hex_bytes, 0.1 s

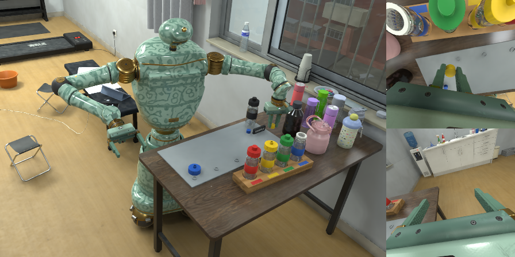R -206 864 1170, 55 30 -78, -82 1 -57, 110. L 447 889 1466, 0 100 0, -98 0 -19, 24. Base. Camera 1840, 3 54 84, 100 -6 0

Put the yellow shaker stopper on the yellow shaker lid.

8008008008008008000008FC86B7827F8802800FFF800800800
